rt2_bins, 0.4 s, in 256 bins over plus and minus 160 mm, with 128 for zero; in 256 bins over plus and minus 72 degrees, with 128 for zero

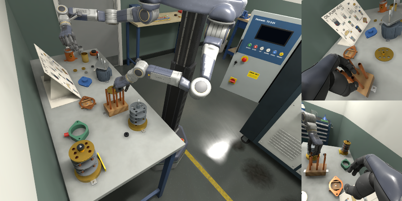R 423 -500 1151, -3 42 -91, 74 62 26, 30, tips 15 24 124, 24 70 125, 6 69 125, -10 40 66, -21 39 60. L 384 -154 987, -21 -12 -97, -50 86 0, 19, tips 15 -30 124, 24 -64 125, 6 -64 125, -10 -40 66, -22 -39 60. Base. Camera 958 414 1613, -64 -40 -66, -59 81 8

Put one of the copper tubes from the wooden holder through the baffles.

0 128 128 128 128 128 128 176 128 128 128 128 128 128 128 128 128 128 128 128 128 128 128 128 128 128 128 128 128 255 128 122 128 128 134 128 128 132 128 128 128 128 128 128 128 128 128 128
